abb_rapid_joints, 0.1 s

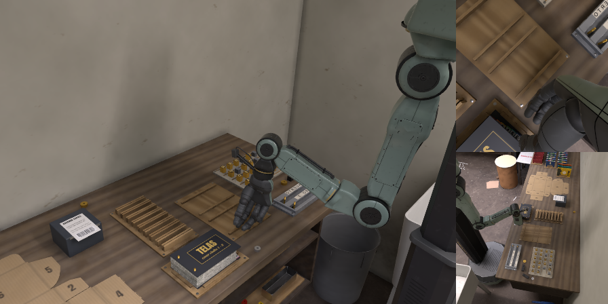R joints -32 0 117 11 -111 108, 382 285 85, -21 72 -66, 24 -62 -75, 30, tips 19 32 149, 31 81 150, 8 81 150, -13 48 80. Torso joints 756. Base. Camera -426 928 899, 71 -52 -48, -57 -82 3
MoveAbsJ [-32.3,-0.3,117.1,11.2,-111.4,108.4], vmax, fine, tool0;
g_MoveTo 29.9;
Set_thumb [19.2,31.7,148.6];
Set_index [31.1,80.8,150.0];
Set_middle [7.6,80.6,149.8];
Set_ring [-13.4,48.1,79.7];
Set_torso [756.4];
Set_base [0.0,0.0,0.0];

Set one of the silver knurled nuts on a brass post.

MoveAbsJ [-32.3,-0.3,117.2,11.2,-111.4,108.4], vmax, fine, tool0;
g_MoveTo 37.3;
Set_thumb [19.2,20.2,150.6];
Set_index [28.6,94.3,152.5];
Set_middle [7.1,69.1,139.8];
Set_ring [-13.4,48.1,79.9];
